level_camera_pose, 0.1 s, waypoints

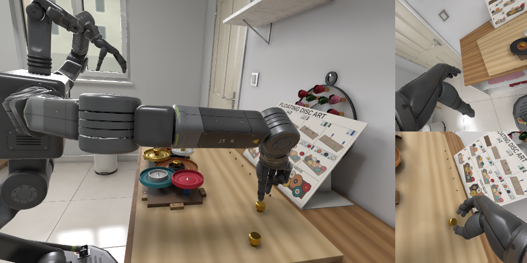R 195 297 501, -1 100 0, 48 0 88, 30, tips 15 24 124, 24 69 126, 6 69 125, -10 40 66, -22 39 59. L -412 23 1060, 0 100 0, -89 0 -46, 96, tips 15 12 123, 21 -106 124, 4 -106 125, -13 -107 122, -28 -104 102. Base. Camera 372, 2 27 96, 100 -7 0
R549574375499600500548500588030t500500500i500500500m500500500r500500500l500500500 L397506515500600500411500454096t500500500i500500500m500500500r500500500l500500500 B500500500

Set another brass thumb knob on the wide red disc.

R549576375500600500549500587030m501502500r500501499
